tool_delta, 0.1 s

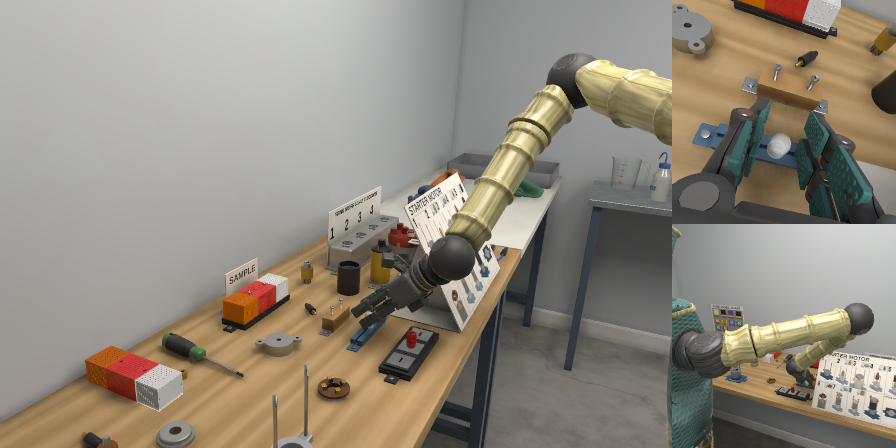R 84 526 1029, -64 68 34, 47 0 88, 37. Camera 1435, 1 31 95, 100 -3 0

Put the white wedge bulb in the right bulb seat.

R500500500500500500479
